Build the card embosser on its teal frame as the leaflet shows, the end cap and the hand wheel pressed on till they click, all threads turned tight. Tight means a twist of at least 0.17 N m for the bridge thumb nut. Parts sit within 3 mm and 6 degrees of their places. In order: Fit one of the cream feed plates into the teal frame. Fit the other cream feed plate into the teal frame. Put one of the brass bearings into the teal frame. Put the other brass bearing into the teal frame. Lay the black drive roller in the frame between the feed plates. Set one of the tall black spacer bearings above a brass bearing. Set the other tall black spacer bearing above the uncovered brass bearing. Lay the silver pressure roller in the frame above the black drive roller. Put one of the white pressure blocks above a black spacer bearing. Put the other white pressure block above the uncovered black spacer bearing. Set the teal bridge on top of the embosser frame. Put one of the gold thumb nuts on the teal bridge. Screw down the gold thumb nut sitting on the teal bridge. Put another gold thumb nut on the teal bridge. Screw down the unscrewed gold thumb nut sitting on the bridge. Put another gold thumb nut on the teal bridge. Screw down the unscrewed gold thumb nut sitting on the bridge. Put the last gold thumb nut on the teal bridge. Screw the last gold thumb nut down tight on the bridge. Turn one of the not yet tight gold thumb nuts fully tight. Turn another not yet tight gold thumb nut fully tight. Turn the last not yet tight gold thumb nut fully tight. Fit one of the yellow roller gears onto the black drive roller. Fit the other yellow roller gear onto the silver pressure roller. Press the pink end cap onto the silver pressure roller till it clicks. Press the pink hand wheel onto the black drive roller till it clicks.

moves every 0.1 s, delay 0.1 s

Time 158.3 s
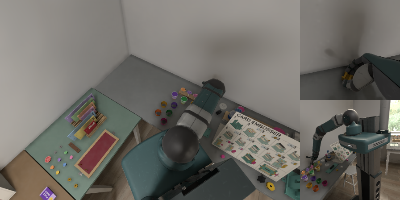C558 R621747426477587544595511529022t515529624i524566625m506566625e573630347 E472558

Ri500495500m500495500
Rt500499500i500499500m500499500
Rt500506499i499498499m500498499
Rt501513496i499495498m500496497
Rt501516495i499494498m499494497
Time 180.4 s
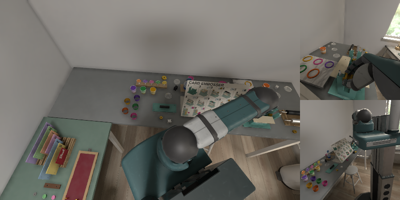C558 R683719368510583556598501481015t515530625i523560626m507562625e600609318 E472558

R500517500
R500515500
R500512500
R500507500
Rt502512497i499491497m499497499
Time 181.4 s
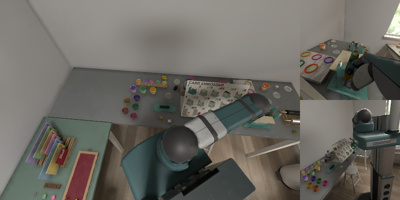C558 R683728368510582556598501481017t514529625i524560626m506562626e600616318 E472558

Rt501496500i500504500m500504500
Rt501492499i500511499m500509499
Rt501495499i500509499m500506499
Rm500503500
Ri500501500
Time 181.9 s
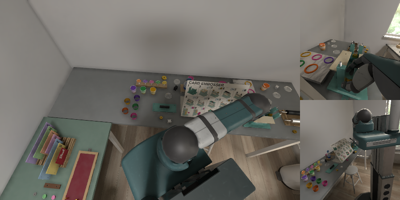C558 R683727368510582556598501481032t515523624i523570625m507570625e600616318 E472558

Rt500501500
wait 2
R499490500
R500478500
R500470500
R501469499
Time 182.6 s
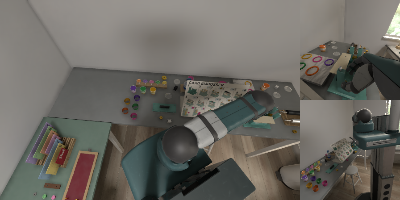C558 R683720368510582556598501480032t515523624i523571625m507570625e600609318 E472558

R506469498
R511470496500501501500
R515478495500502501500
R515486495500502500500
R510494497
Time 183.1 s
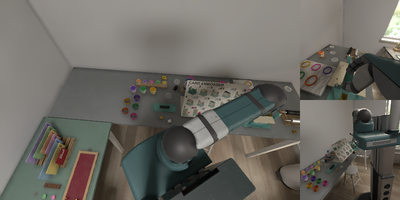C558 R688708367511583555598502478032t515523624i523571625m507570625e600600316 E472558

hold
hold
hold
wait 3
R500485500t500494500i500506500m500506500
R500470500
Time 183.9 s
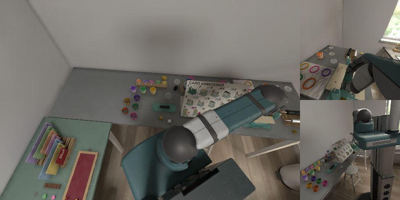C558 R689706366511583555598502478032t515523624i523571625m507570625e600598315 E472558

R500456499
R499449500
R496446505499499500500
R492449512499497501500
R485457524498494501500
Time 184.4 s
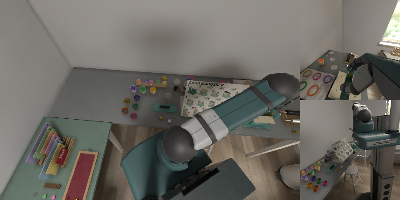C558 R689684367511582555598501478043t515518624i523577625m507576625e596582314 E472558

R478469535497491500500
R472483543496489500500
R469492545496488500500
R466497545496488500500
R464499544496488500500
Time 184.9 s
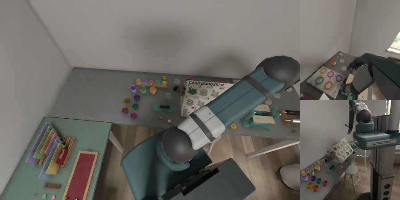C558 R675670386501586551600501496044t515517624i523577625m507576625e586572321 E472558

R463500543496488500500
R461499542496488500500
R460499541496488500500
R459500539496488500500
R458499538496488499500
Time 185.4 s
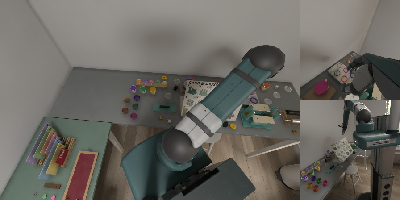C558 R657670405492589544599501516044t515517624i523577625m507576625e580571329 E472558

R456499537497488499500
R455499535496487499500
R454499534496487499500
R453499532497488499500
R451499531497488499500
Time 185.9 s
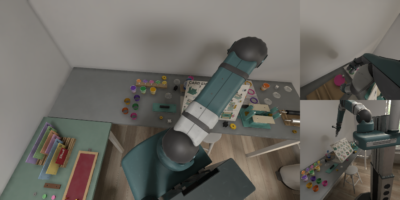C558 R632670425484593534591501540044t515517624i523577625m507576625e570570338 E472558

R451499529496487499500
R450499528496487499500
R449500526497487499500
R448500524497487498500
R447499522497487499500
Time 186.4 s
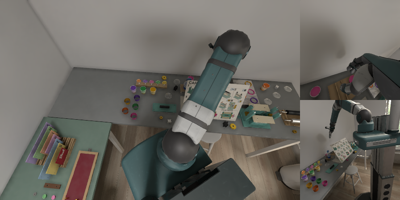C558 R606670439480595523580502560044t515517624i523577625m507576625e559569345 E472558

R446499521497487499500
R446499519497487498500
R446500517497487498500
R445500515497487498500
R444500514497487498500
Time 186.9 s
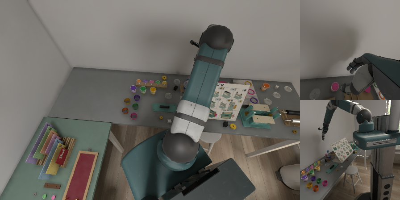C558 R579670449479597513563504577044t515517624i523577625m507576625e548568350 E472558

R443499511497487498500
R443499509497487498500
R444499508497487498500
R443500506497487498500
R443500504497487498500
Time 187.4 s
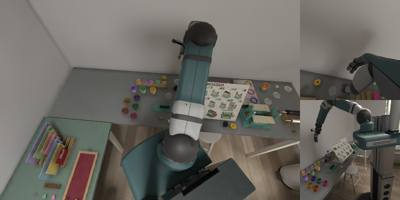C558 R553669453481598503545506589044t515517624i523577625m507576625e538568352 E472558

R442499502497486498500
R443499500498486497500
R443499498498487498500
R443500496498487498500
R443499494498486497500
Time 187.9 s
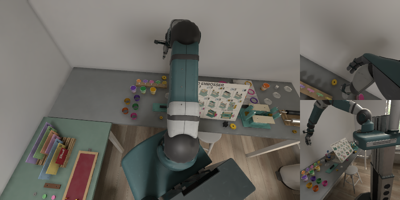C558 R523669453486599494522509597044t515517624i523577625m507576625e526568353 E472558

R443499492498486497500
R443499490498486497500
R443500488498486497500
R444500487498486497500
R445500484498487497500
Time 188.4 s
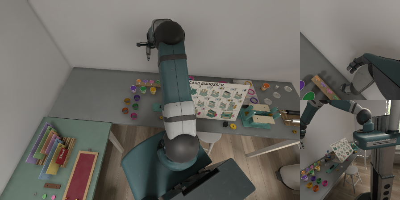C558 R494669449494599488496512599044t515517624i523577625m507576625e513567352 E472558

R445500482498487498500
R446500480498486497500
R447500479498486497500
R447500477499486497500
R448499475499486497500
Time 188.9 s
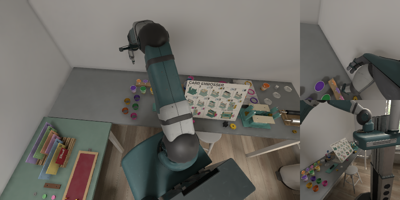C558 R466669439503599484472516595044t515517624i523577625m507576625e501568349 E472558

R449499472499485497500
R450499471499485497500
R451500469499486497500
R453500468499486497500
R454500466499486497500
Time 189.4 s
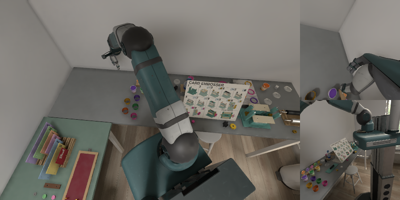C558 R438669423514598484447521582044t515517624i523577625m507576625e487567343 E472558

R455500464499486497500
R456500462499485497500
R457500461499485497500
R459500460499485497500
R461500458500485497500
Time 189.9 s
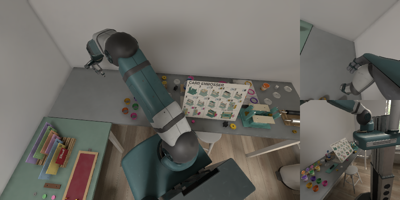C558 R418669406522597487430525567044t515517624i523577625m507576625e478567337 E472558

R462499456500485497500
R464499455500485497500
R465500454500485497500
R467500453500485497500
R469500452500485497500
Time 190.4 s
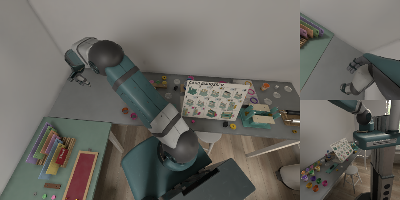C558 R399669384530595495415529544044t515517624i523577625m507576625e468567327 E472558

R471499450500485497500
R473500449500485497500
R475500448500485497500
R476500448500485497500
R478499447500485497500
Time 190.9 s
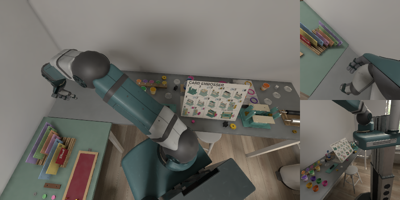C558 R384669359536593504408534519044t515517624i523577625m507576625e461567316 E472558

R481500446500484497500
R483501446500484497500
R486507447500485497500
R488515452500487498500
R493524468500491499500
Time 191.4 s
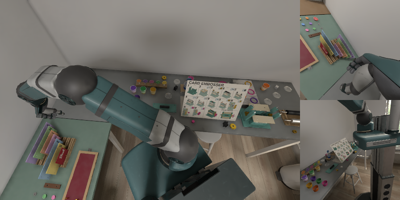C558 R375670331538591516408540493044t515517624i523577625m507576625e454568304 E472558

R497528484
R499519495500499500500
R500507498
hold
hold
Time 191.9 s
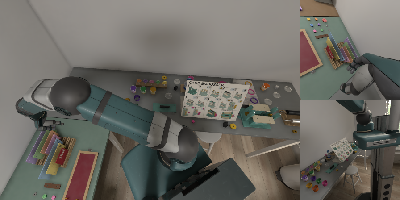C558 R373679322538591519410541485044t515517624i523577625m507576625e451573300 E472558

B500500499
R500500501 B496500495
B489500488
B481500481
B473500476
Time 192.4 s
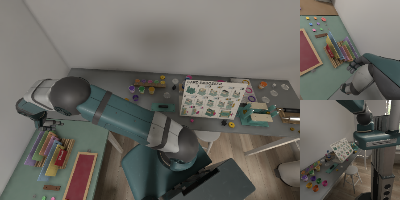C558 R373680322538591519410541485044t515517624i523577625m507576625e451573300 E472558

R501499499 B465501469
R501500500 B458501461
B452501453
R501499500 B446502446
R501499500 B441502437
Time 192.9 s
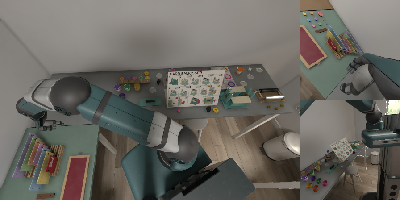C558 R373680322538591519410541485044t515517624i523577625m507576625e453573299 E472558

B437503431
B433503426
B431504423
R500500500 B429504420
B428505417
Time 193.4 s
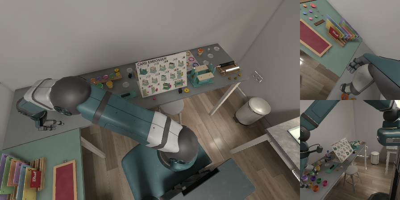C558 R373679323538591519410541485044t515517624i523577625m507576625e451573300 E472558

B428505417
B430505418
B431505421
B434505423
B437504428
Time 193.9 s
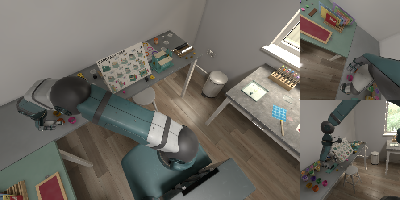C558 R373679323538591519410541486044t515517624i523577625m507576625e453573300 E472558

B441504434
R499500500 B446503439
B452503445
B459502454
B466502462
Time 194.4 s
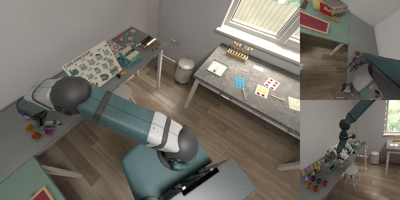C558 R373679323538591519410541486044t515517624i523577625m507576625e450573301 E472558

R499501500 B474501471
R499501500 B481501480
B490501490
R499500499
B504501496
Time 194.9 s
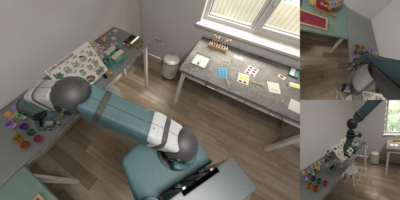C558 R373679323538591519410541486044t515517624i523577625m507576625e450573301 E472558

B510501492
B517500486
B522500481
B528500478
R500500502 B533500476
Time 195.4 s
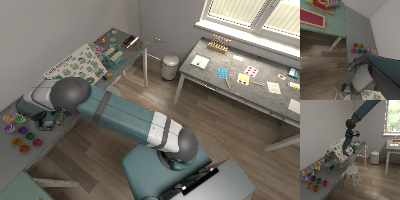C558 R372679322538591519410541485044t515517624i523577625m507576625e450573301 E472558

B538499471
B543498468
B548498466
B553498466
B557497464
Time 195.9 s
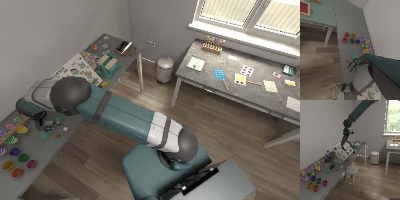C558 R373679323538591519410541485044t515517624i523577625m507576625e451573301 E472558

R501500501 B561497462
B564497461
B567496461
B570496459
B572496461
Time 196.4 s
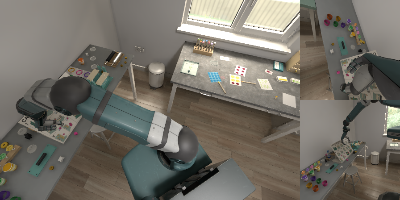C558 R373679323538591519410541485044t515517624i523577625m507576625e451573301 E472558

B574496460
B575496459
B575496460
B576496460
B576496460
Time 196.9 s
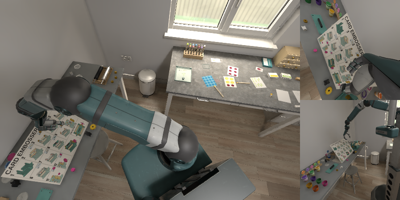C558 R373679323538591519410541485044t515517624i523577625m507576625e450573305 E472558

B576496460
B574497461
B572497462
B571497462
B568497463
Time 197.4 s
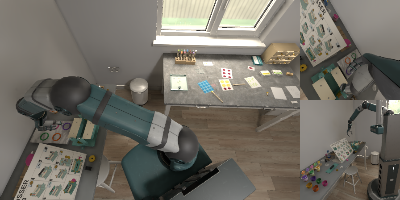C558 R373679323538591519410541485044t515517624i523577625m507576625e450573305 E472558

B565497465
B562497466
B558497469
B555498472
R500500500 B550498476
